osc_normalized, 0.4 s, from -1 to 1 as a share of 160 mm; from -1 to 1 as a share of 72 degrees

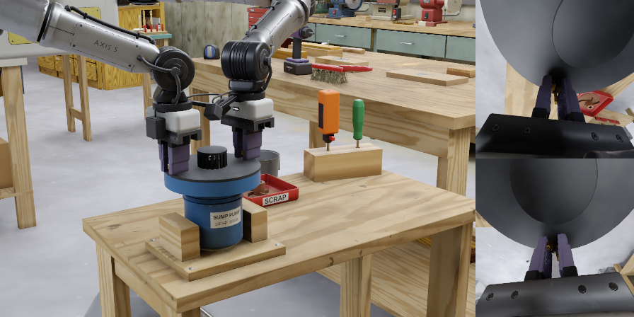R 530 59 187, 0 0 -100, 98 18 0, 13. L 528 215 188, 0 0 -100, -99 -17 0, 13. Base. Camera 1582 -454 526, -82 50 -27, 53 85 -2

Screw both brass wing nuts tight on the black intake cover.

[-0.003, -0.003, -0.002, -0.001, -0.001, -0.657, 1.00, -0.005, 0.001, 0.000, 0.004, -0.001, -0.657, 1.00, 0.000, 0.000, 0.000]
